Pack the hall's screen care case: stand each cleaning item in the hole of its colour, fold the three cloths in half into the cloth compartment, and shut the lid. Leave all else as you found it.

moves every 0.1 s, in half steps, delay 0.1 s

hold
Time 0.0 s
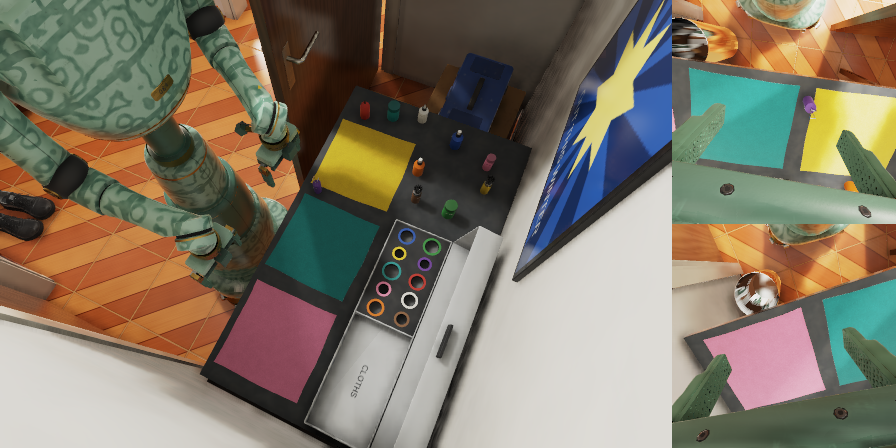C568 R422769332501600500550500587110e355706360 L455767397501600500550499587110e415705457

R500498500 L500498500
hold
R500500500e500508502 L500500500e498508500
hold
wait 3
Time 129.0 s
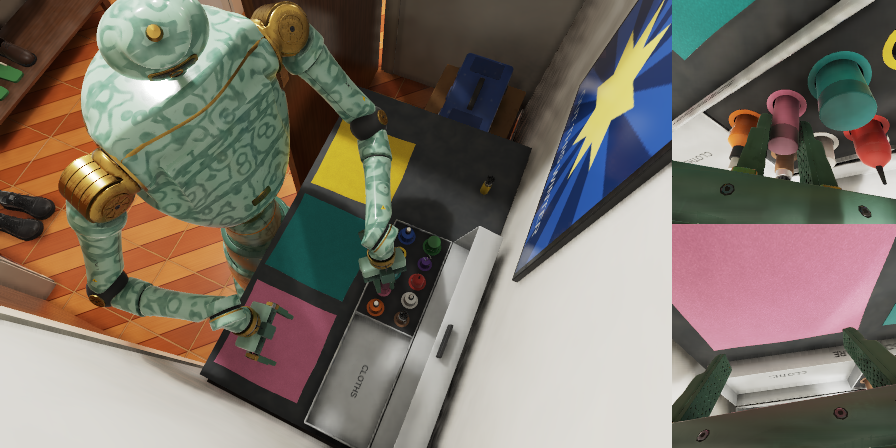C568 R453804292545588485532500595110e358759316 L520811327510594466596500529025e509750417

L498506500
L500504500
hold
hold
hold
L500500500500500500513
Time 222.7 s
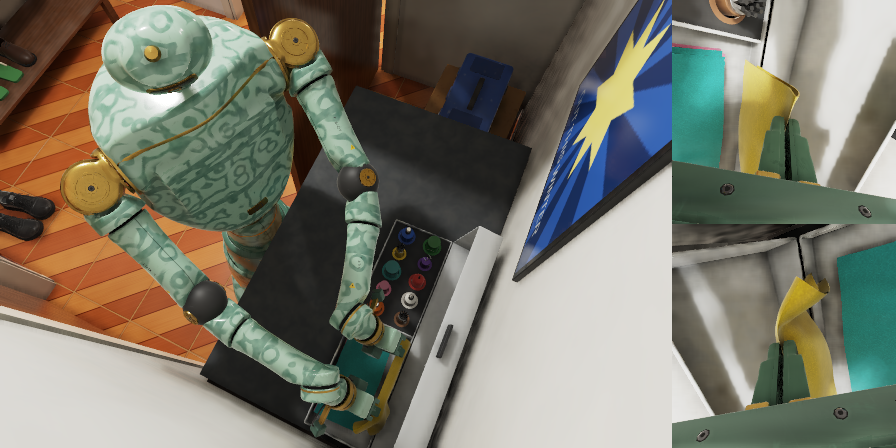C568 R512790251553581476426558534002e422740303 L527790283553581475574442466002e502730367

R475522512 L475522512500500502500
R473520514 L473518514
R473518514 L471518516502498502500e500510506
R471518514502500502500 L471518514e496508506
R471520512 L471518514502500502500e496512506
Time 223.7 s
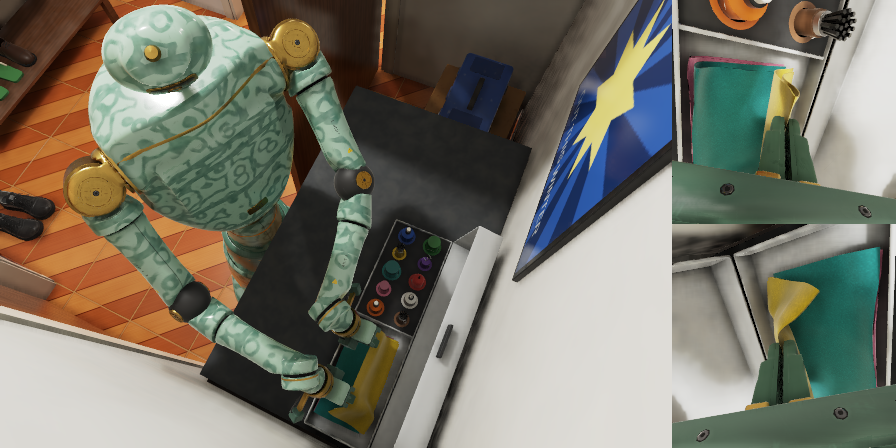C568 R497801258547585478422552536002e409753306 L511801290547586479578448464002e500738371

R473520512505500510500 L475520514505500510500
R477524511505500512500 L479522511505500510500
R481526509505500512500 L481526509505500512500
R485528509505500512500 L483528509507500512500
R484526507505500512500 L484526507505500512500
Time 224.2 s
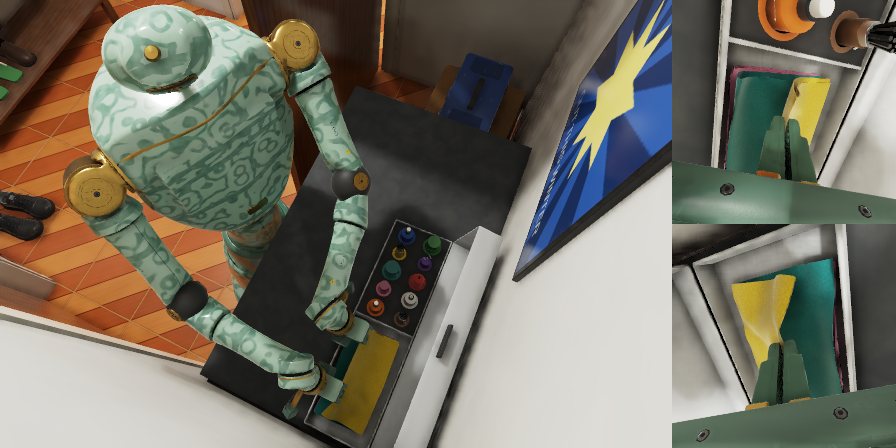C568 R490808261539591482418543538002e406755307 L505808293538591482582458462002e498741372

R486520505505500510500 L486520507505500510500
R492514504504500506500 L490514505502500506500
hold
R498500502
hold
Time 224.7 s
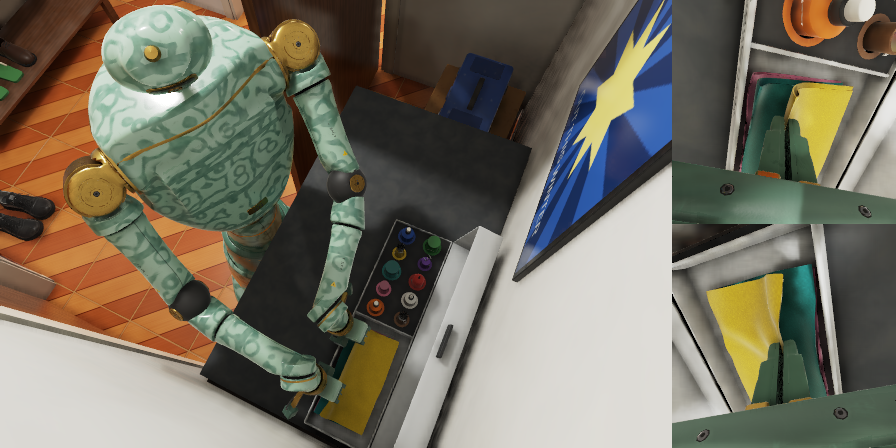C568 R488812262533593485415536539002e408754307 L503812294533593485585464461002e496741371

hold
hold
L500500502
R500500500500500500520 L500500502500500500520
hold
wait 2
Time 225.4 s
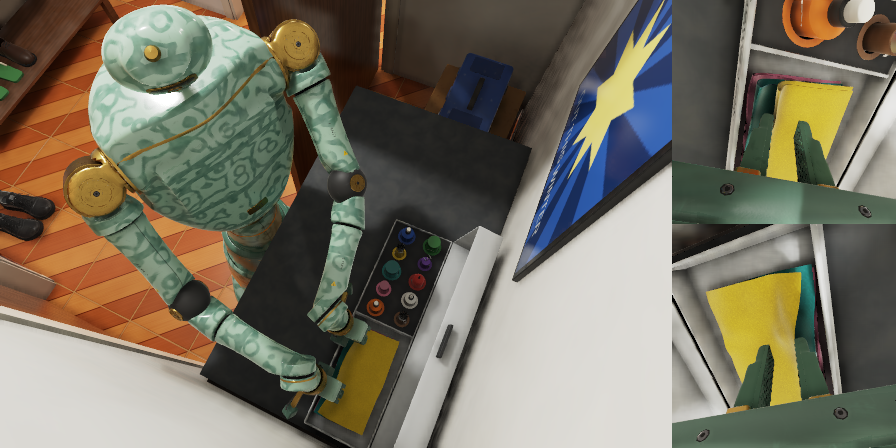C568 R488812262533593485415536539022e408755307 L503812294533593485585463461022e496742371

hold
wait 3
R498494502 L498496500
R496490502 L496490502
R492482504 L492482504
R488472507 L488472507
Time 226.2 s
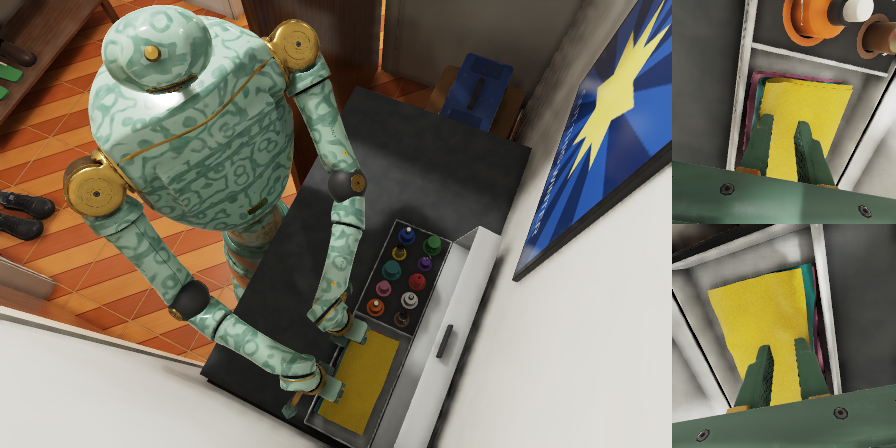C568 R487811262533593485415536539022e407755307 L502811294533593485585463461022e496741371

R484468507 L487468509
R484466507 L484466507
R486470507 L486468507
R488472505e494506506 L488472507
R492480502 L492480504
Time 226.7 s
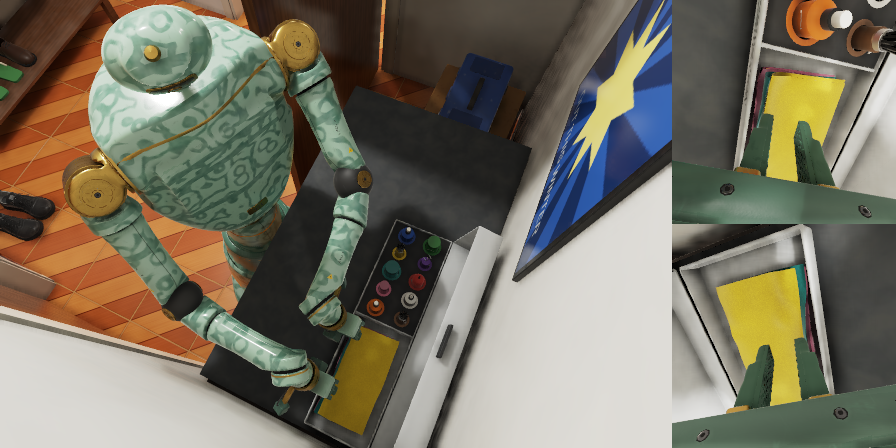C568 R484803263533593485416537539022e403757308 L499803296533593484585463461022e500742373

R496492502
R498498502
hold
L498498500
R492496506500500502528 L500494502502504500540
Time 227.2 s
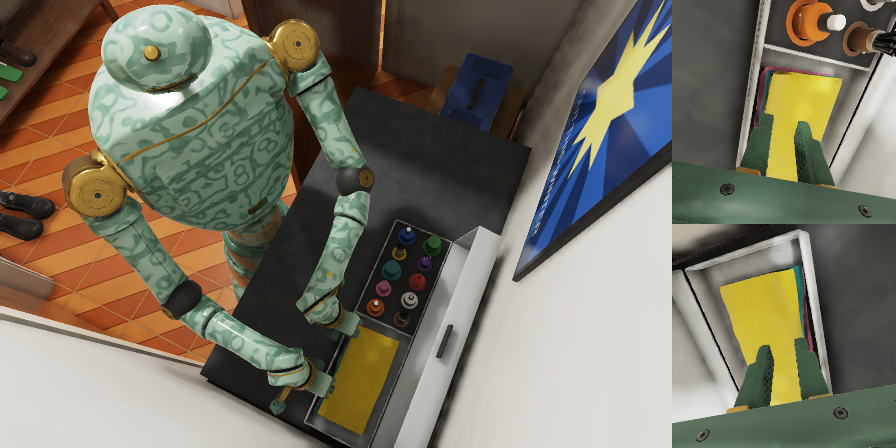C568 R483800264533593485415536539022e402758309 L498801296533593485585463461022e500741374

R477488515500500504500 L504488502504508498540
R461482524502500506500 L510482501506514494540
R450480531504500508500 L512474503509520491540
R444482534504500508500 L516468505511524491525e518480495
R444486536502500508500 L520464503511526489500
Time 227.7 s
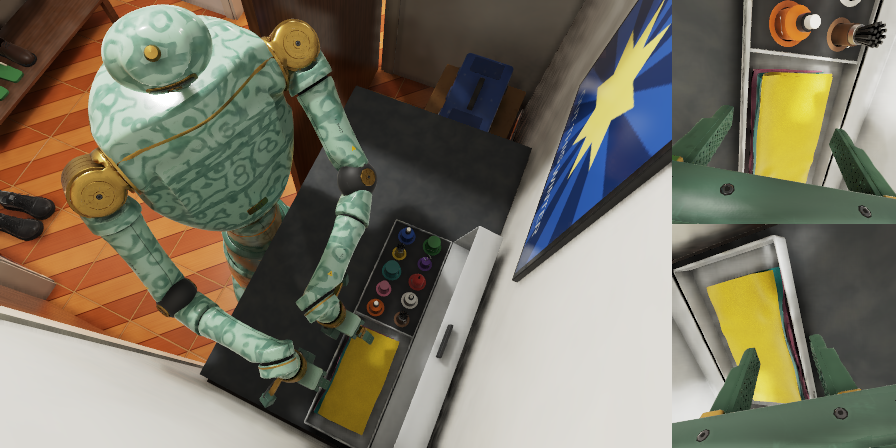C568 R475797269529595487414532540050e397761311 L500797297535592486578462451102e502740373

R444492536502500506500 L520462503513528487500
R442494536502500504500 L520460505513528487500
R440496538502500504500 L520460505513528487500
R440498538502500506500e460520529 L520460503513530487500
R446498535e464516528 L518460503513530489500
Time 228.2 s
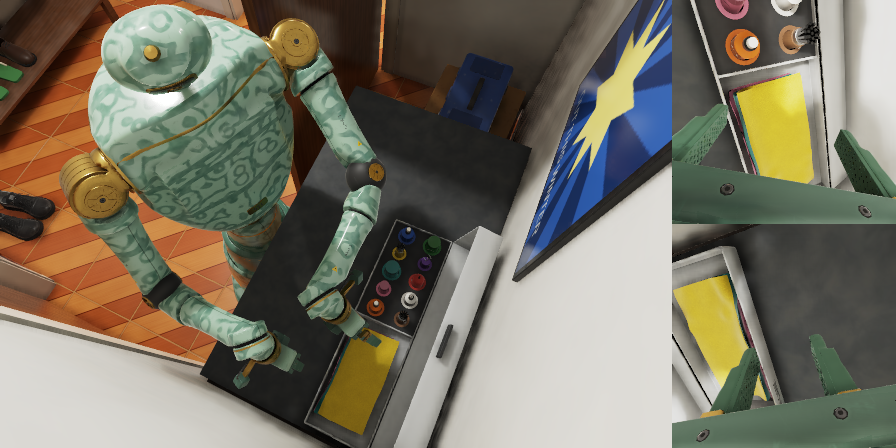C568 R459795279525596488413528540050e385767317 L505786298542590486558462428105e507734373

R454498531502500504500e465512522 L520460505513528487500
R461498522e473508516 L522462503513528487500
R473498516502500502500 L524464501513528487500
R485500511 L532466496513528487500
R492500506 L540472494513528489500
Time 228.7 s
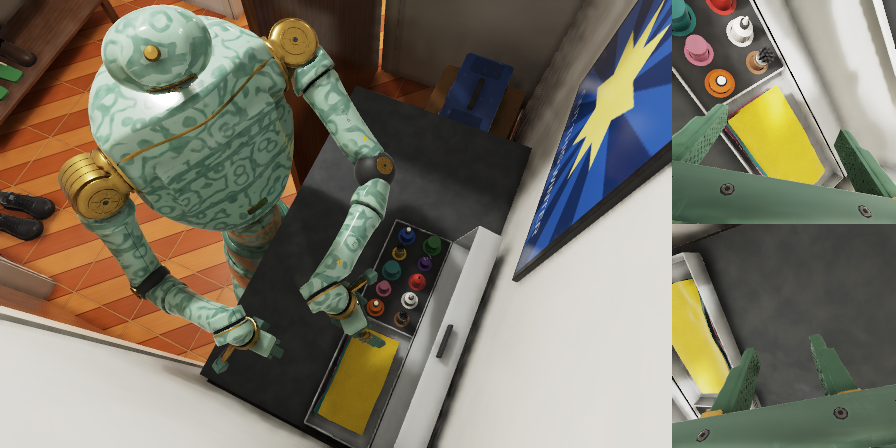C568 R448794286523597489412526541050e376771323 L511776298549586485530467410105e512729373

L544474491513528489500
L545474489513530487500
L547474489511530487500
L545476489511528487500
L545474489511528487500
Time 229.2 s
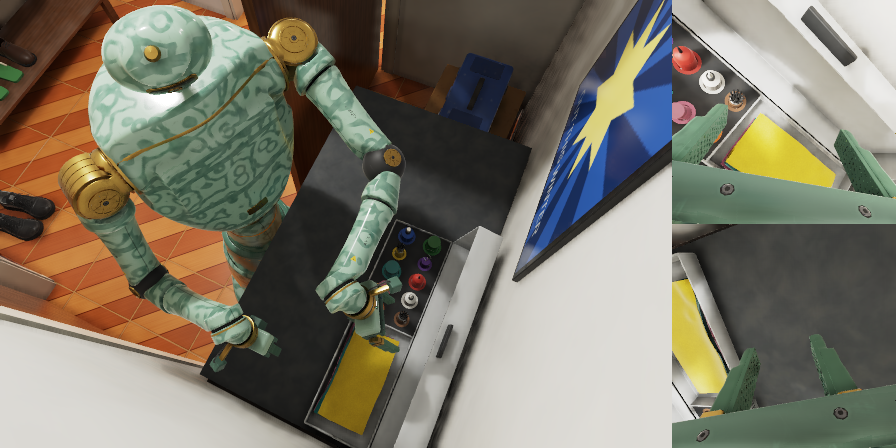C568 R447794286523597490412525541050e376771323 L523768295554582482500478402105e517723374

L546476491513530487500
L545474489513530487500
L545476489511528489500
L543478489511526489500
L538482492509524489500
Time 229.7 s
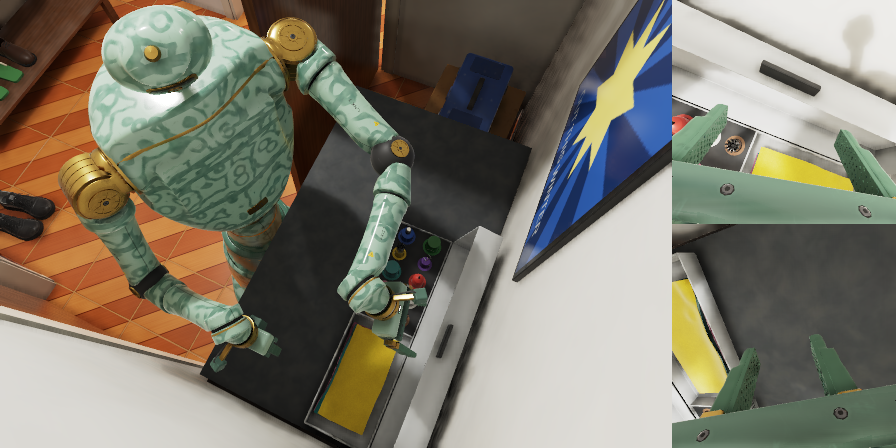C568 R447794286523597490412525541050e376771323 L536762292557578477472492404105e521718376

L534492492505518492500
L529508490504510496500
L523520491
L519522491
L512516495
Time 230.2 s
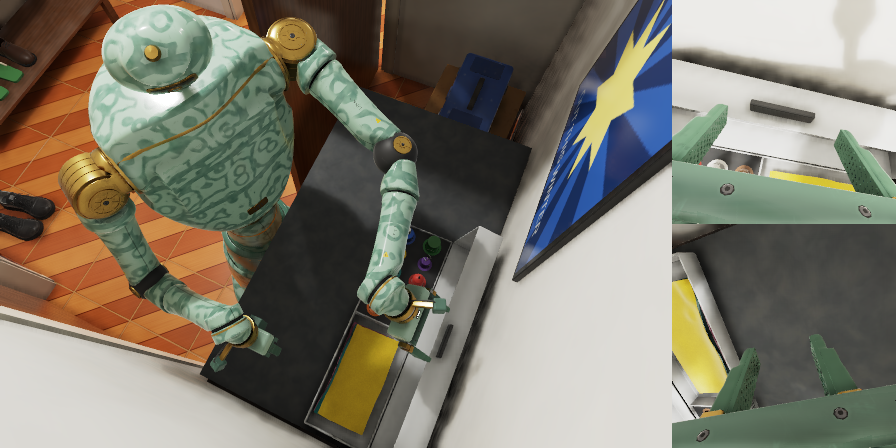C568 R447794287523597490412525541050e376771323 L545762290558577474458500409105e521716376

hold
hold
hold
hold
L504506498
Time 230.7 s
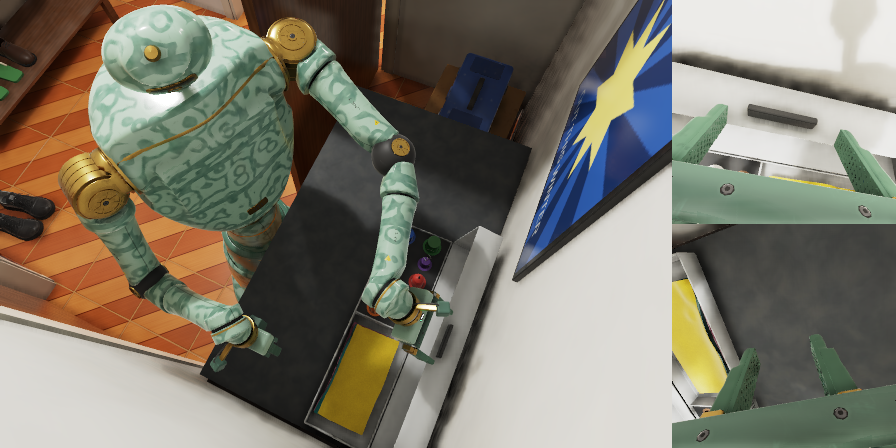C568 R447794286523597490412525541050e376771323 L547764289558577473458500409105e521717375

L508512498
L510516497
L514518495
L514520495
L512520495
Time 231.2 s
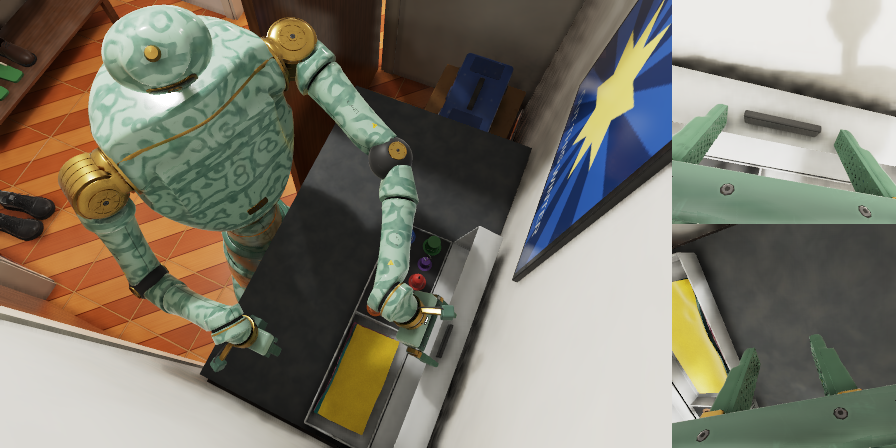C568 R447794286523597490412525541050e376771323 L550769288558577474459500409105e519719374

L508514498
L506506500
L502502500
hold
hold
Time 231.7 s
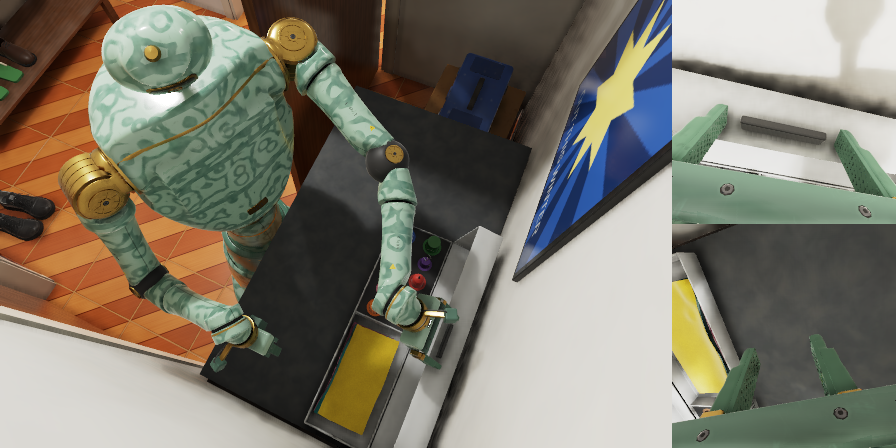C568 R447794287523597490412525541050e376771323 L551771287558577474458500409105e518719373

hold
L500498502500500500497
hold
L500498500500500500497
hold
L500500500500500500497
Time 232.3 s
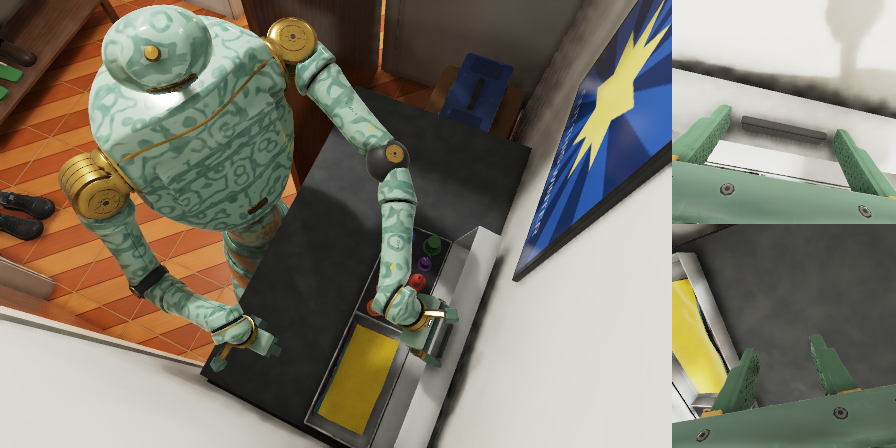C568 R447794287523597490412525541050e376771323 L551771287558577474458500409099e518719373

hold
L498500502500500500497
hold
L500498500500500500497
L500498500
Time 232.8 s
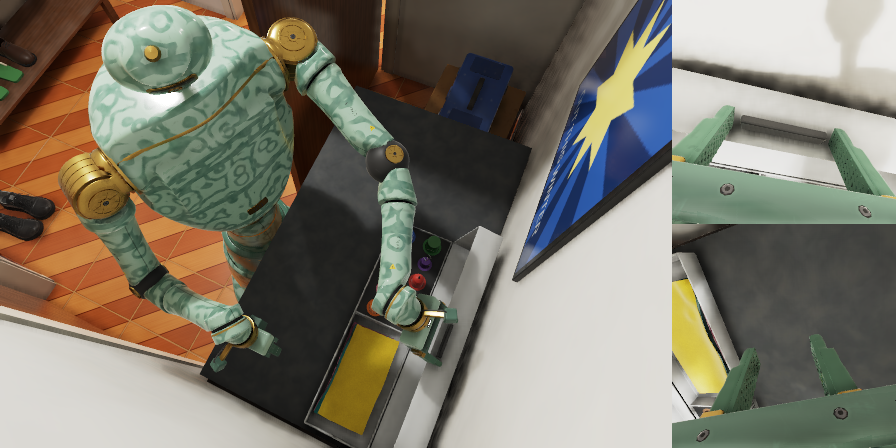C568 R447794287523597490412525541050e376771323 L551771287558577474458500409093e518719373

L500498500500500500497
hold
L498498502500500500497
hold
L500500500500500500497
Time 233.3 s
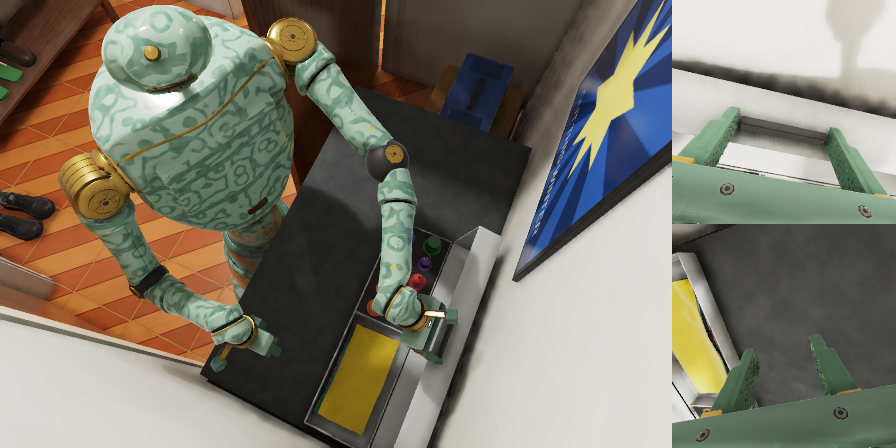C568 R447794286523597490412525541050e376771323 L551771287558577474458500409084e518719373

hold
L500500500500500498497
hold
L500498502500502500497
hold
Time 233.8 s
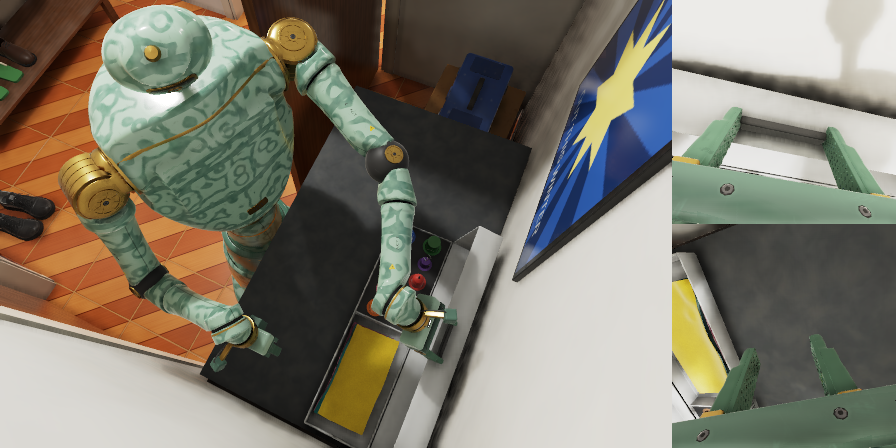C568 R447794287523597490412525541050e376771323 L551771287559576474459501409080e517719373

hold
hold
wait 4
L494498504
L488496507498500498500
L481494509498500498500
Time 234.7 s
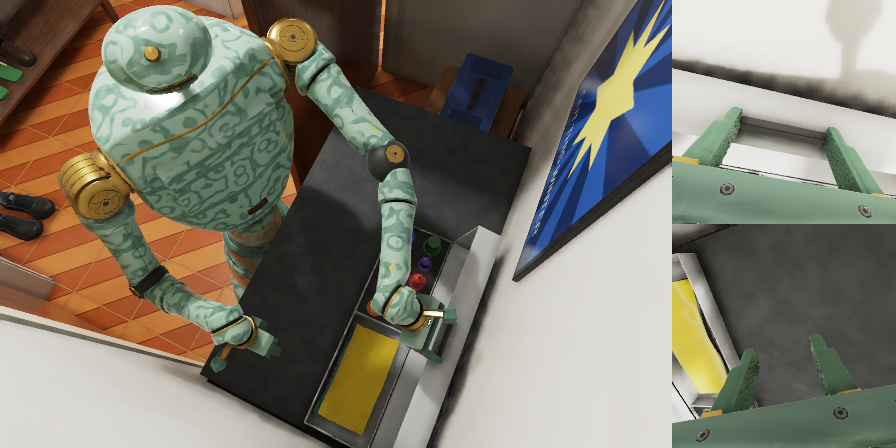C568 R447794286523597490412525541050e376771323 L551771287559576473458500409080e518719374

L477492511498500498500
L471494514498500496500e513498511
L467494516498500496500e511500511
L463496518498500496500
L459498521498500496500
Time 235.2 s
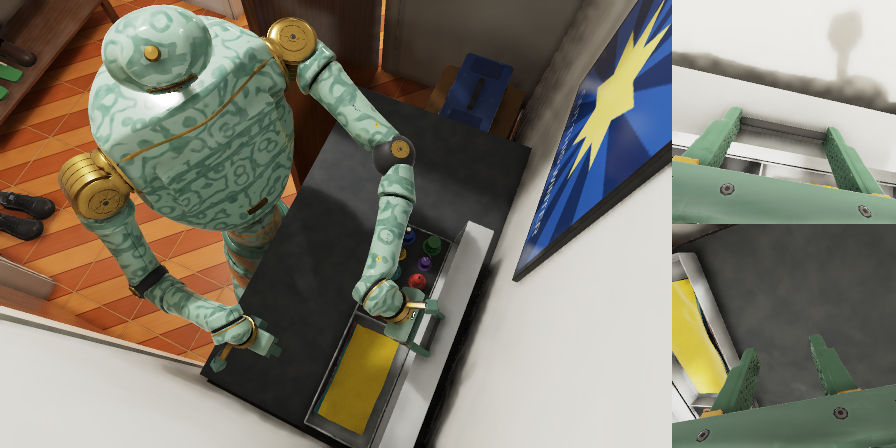C568 R447794286523597490412525541050e376771323 L542769291563572471458500409080e521721378

L455500521498500494500
L453504523498500494500
L453508523498500494500
L453510523498500494500
L455514523498500494500
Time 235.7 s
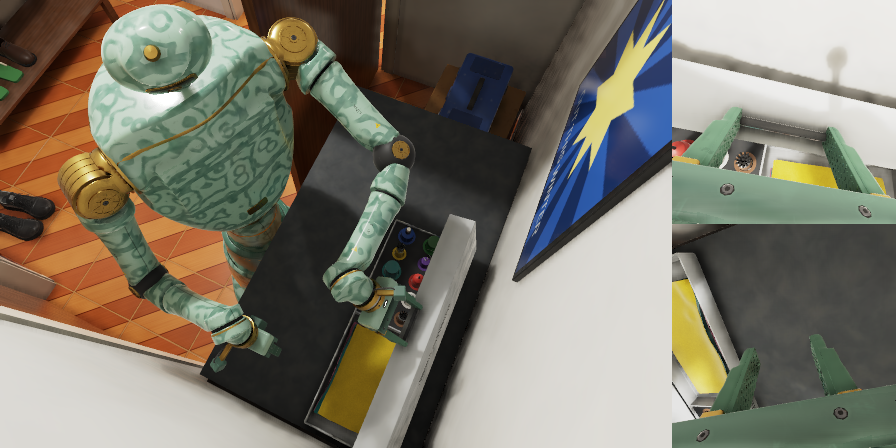C568 R447794286523597490412525541050e376771323 L531770296568566468458500409080e522724380

L457516521498500494500
L459518521498500494500
L463520518498500494500
L469520516500500496500
L477518513500500498500
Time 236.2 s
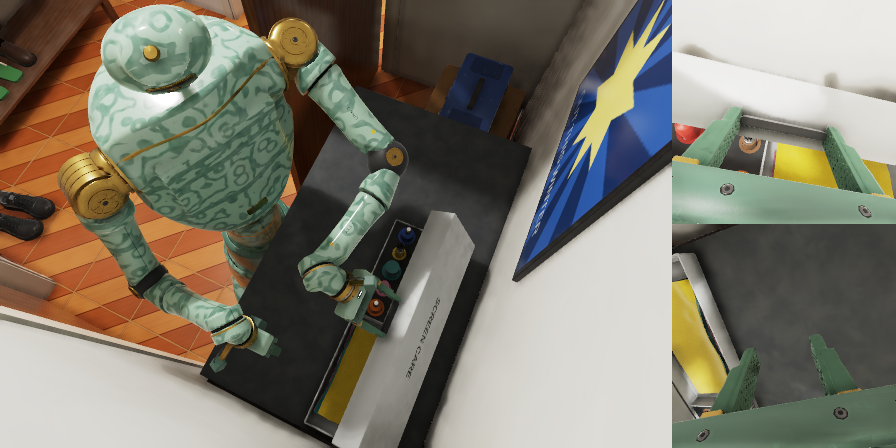C568 R447794286523597490412525541050e376771323 L519774302573560466458500409080e518732381

L488510507500500498500
hold
hold
hold
L492510506500500500500
L483518511500500496500
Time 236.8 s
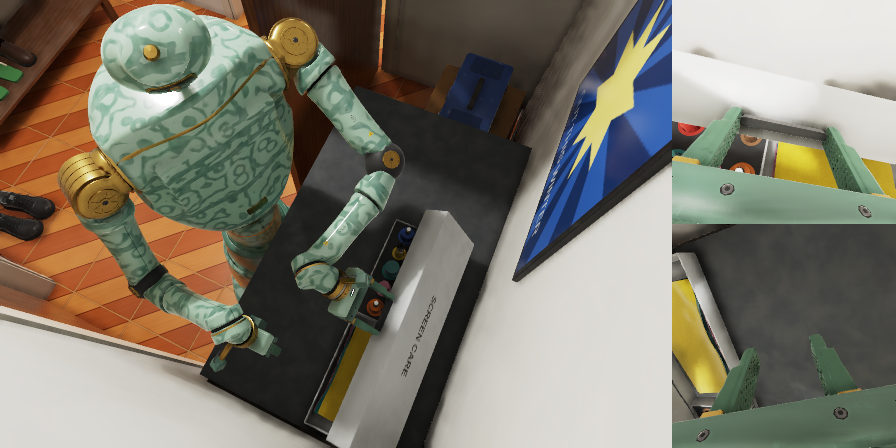C568 R447794287523597490412525541050e376771323 L517775303573559466458500409080e517733381

L475524514498500496500
L471530516498500494500e484518497
L471534516498500492500e480522497
L471538516498500494500
L471540516498498494500
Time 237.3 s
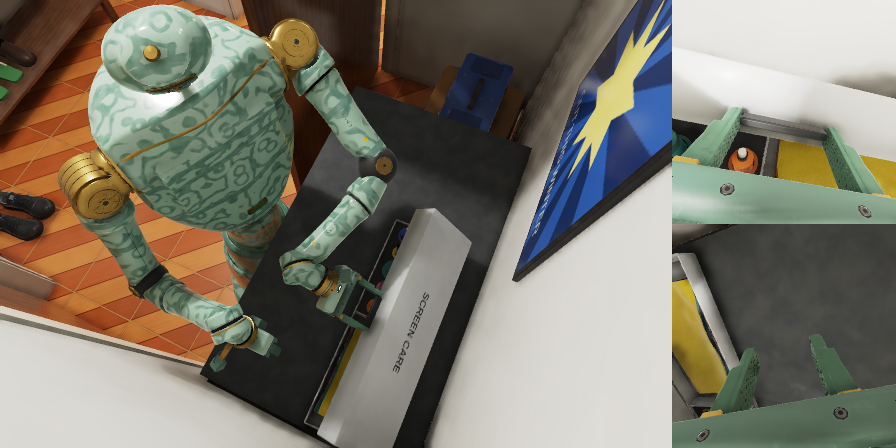C568 R447794286523597490412525541050e376771323 L510781306576554464458500409080e513739381

L473544516498500492500
L477544513498500492500
L479546513498498492500
L483544511498500492500
L487542509498500494500
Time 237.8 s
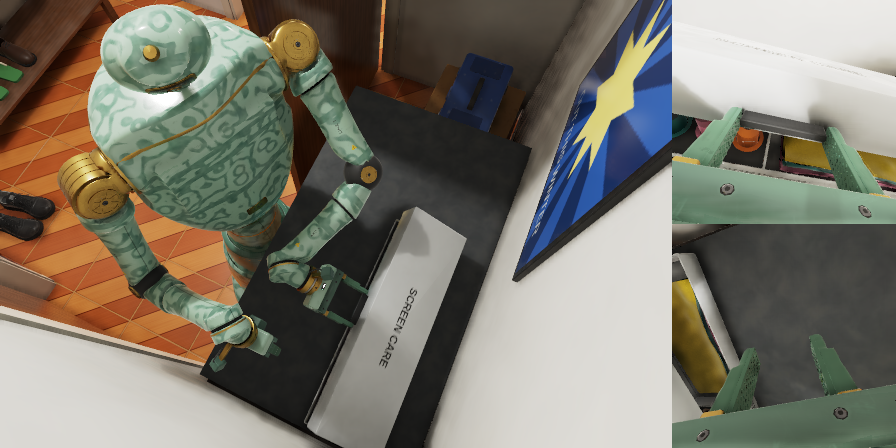C568 R447794287523597490412525541050e376771323 L502793310580547463458500409080e505747381

L489540509498500494500
L491540509498500494500
L494536506500498496500
L496532506500498496500
L498528504498500496500e480504493
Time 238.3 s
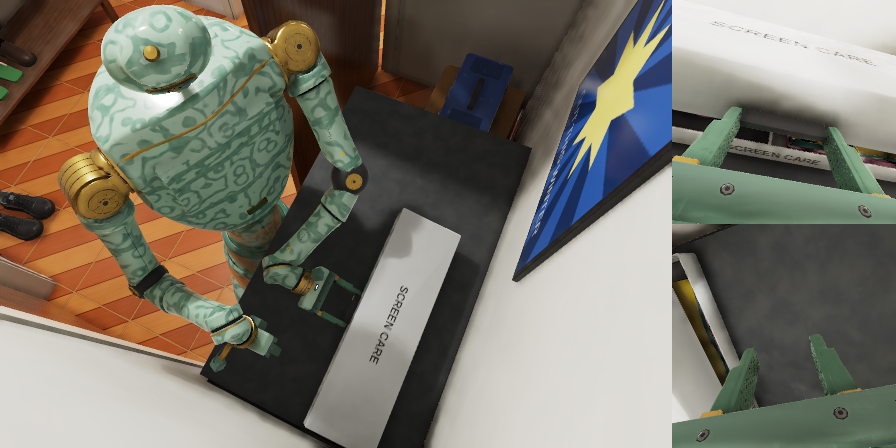C568 R447794286523597490412525541050e376771323 L498804311583540461458500409080e497751381

L498528504500500496500
L500522504
L500516504500498498500
L502512502
L502510502
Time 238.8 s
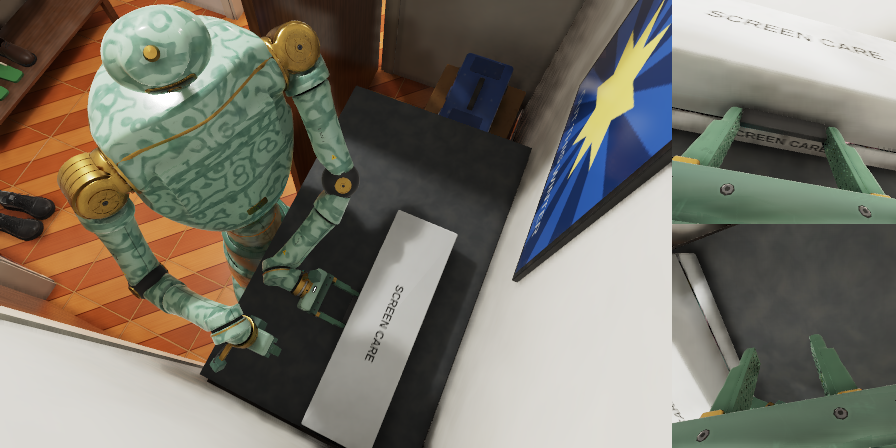C568 R447794286523597490412525541050e376771323 L497810312584536461458500409080e492753380

hold
hold
L502506504
L502508504
L502510504
hold
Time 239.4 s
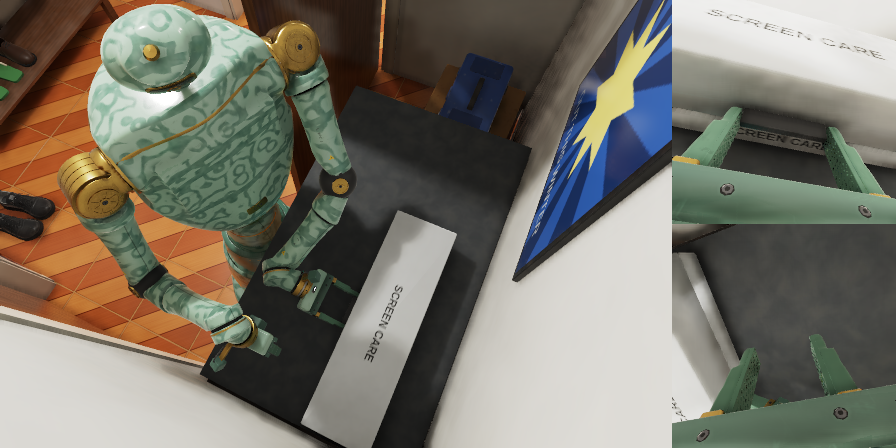C568 R447794287523597490412525541050e376771323 L497811312585535461458500409080e490753380

L502512504
hold
hold
L502508502502500504525
L502504502
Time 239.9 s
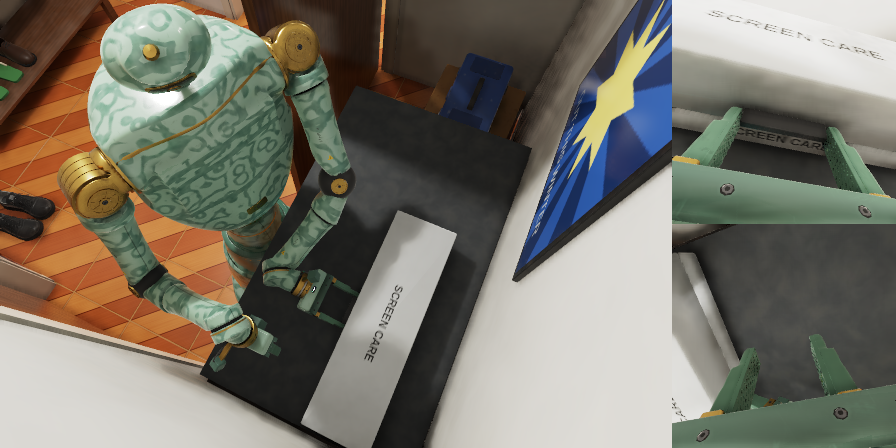C568 R447794287523597490412525541050e376771323 L497812312585536461458500409098e490753380

L502496500
hold
hold
hold
L494496502502500502500
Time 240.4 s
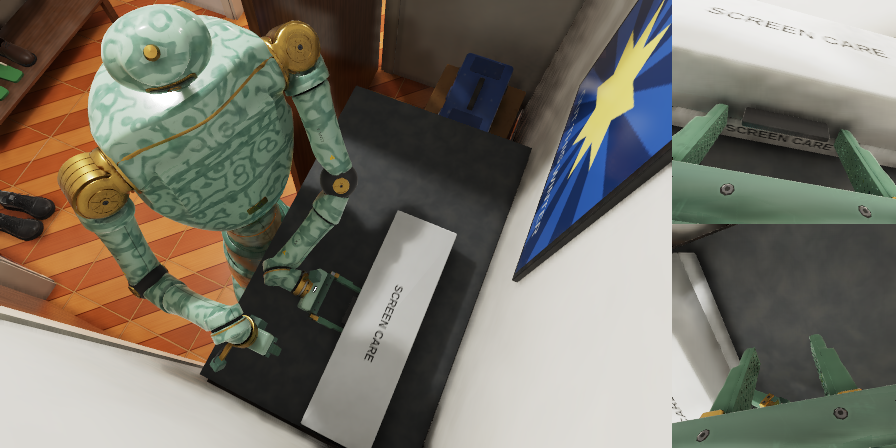C568 R447794287523597490412525541050e376771323 L497812312584536461458500409105e491753380

L484494507502500504500
L473490514502500508500
L467484516505498512500
L469478516509498515500
L475472514509500519500
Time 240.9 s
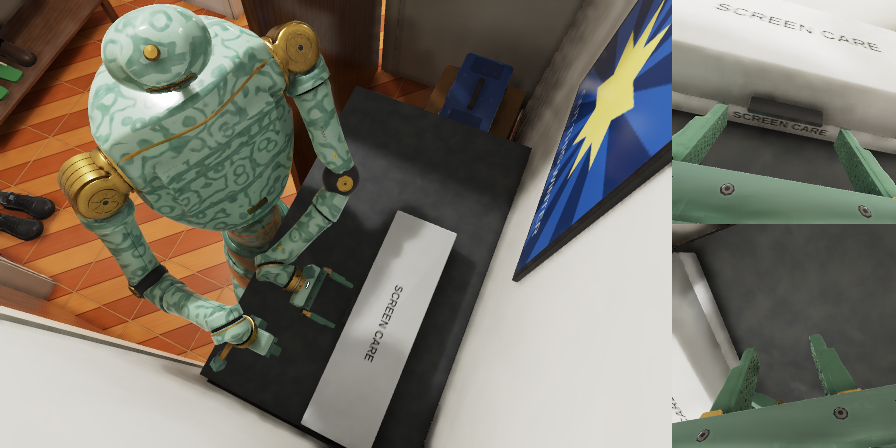C568 R447794287523597490412525541050e376771323 L491809315581544463458500409105e492754382

L479470511509500521500e524494507
L481468509509500519500
L481466509509500519500
L481466509509500519500
L483468509509500519500
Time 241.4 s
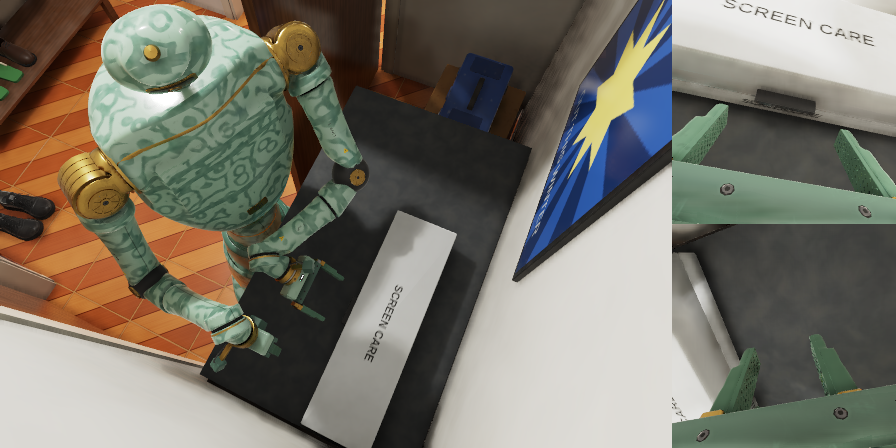C568 R447794286523597490412525541050e376771323 L485800318570563467458500409105e498754385

L483470509509498517500
L485474509507498516500
L486480507507500512500
L490484505504500508500
L492488502502500506500
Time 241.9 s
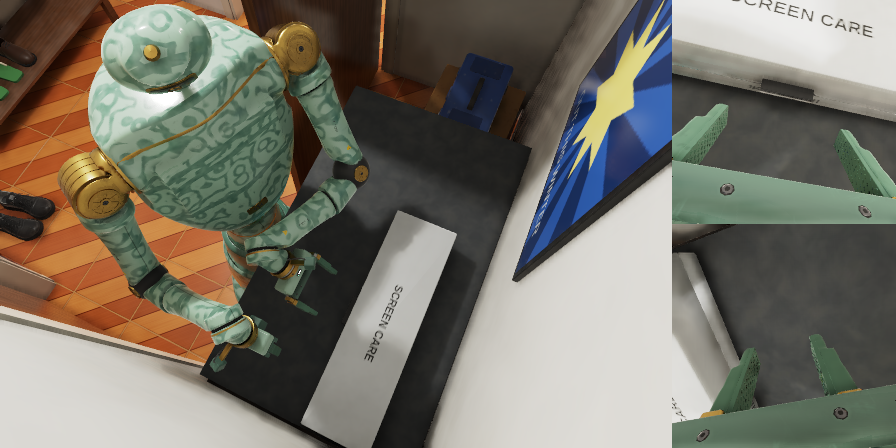C568 R447794287523597490412525541050e376771323 L481793320560575472458500409105e498755387

hold
hold
L500500502500500500500
hold
hold
hold
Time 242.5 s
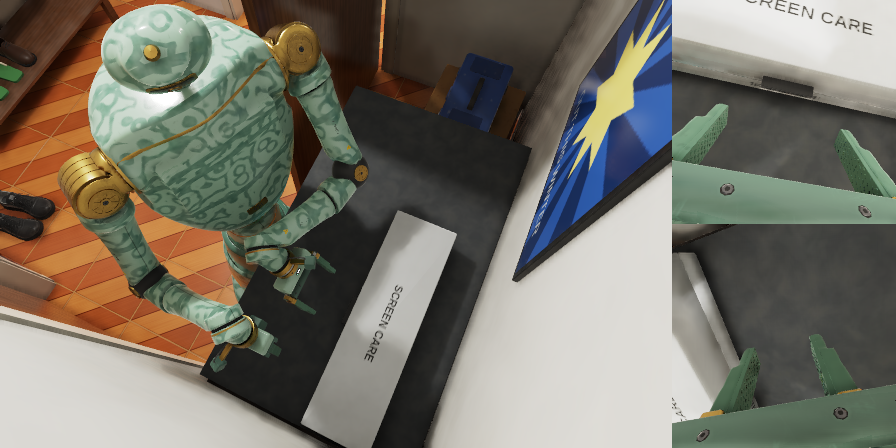C568 R447794287523597490412525541050e376771323 L480792320559576473458500409105e498756387

hold
hold
L500498500
hold
hold
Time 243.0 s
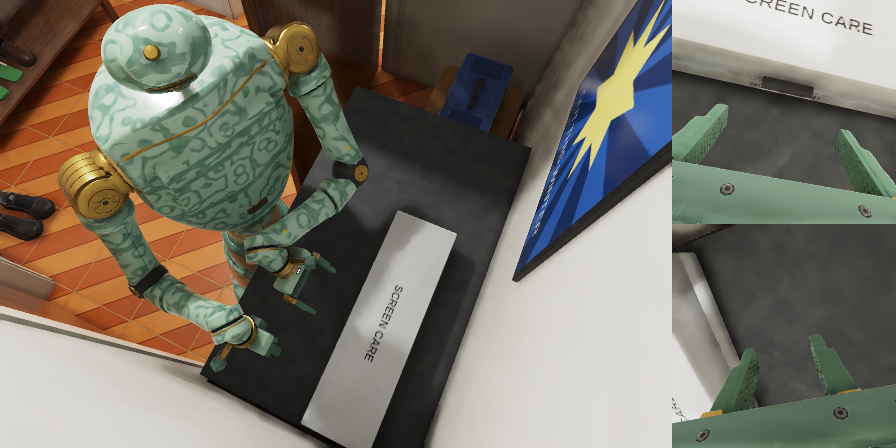C568 R447794287523597490412525541050e376771323 L480792320559576473458500409105e498756387

hold
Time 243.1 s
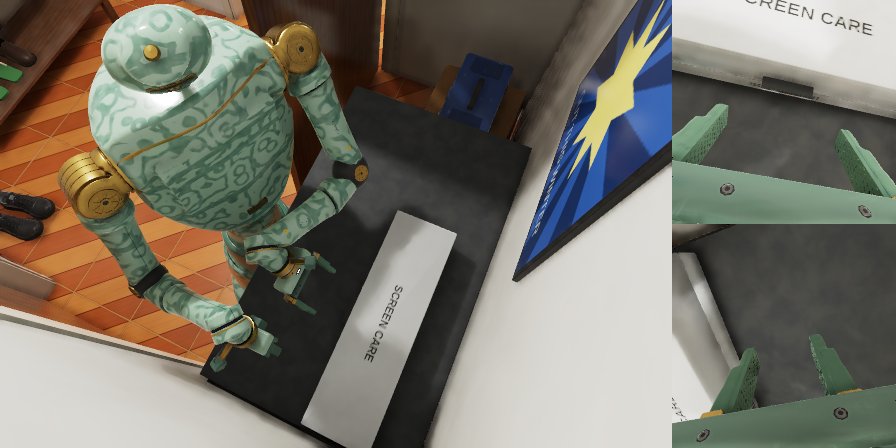C568 R447794287523597490412525541050e376771323 L480792320559576473458500409105e498756387

hold
hold
hold
hold
hold
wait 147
done
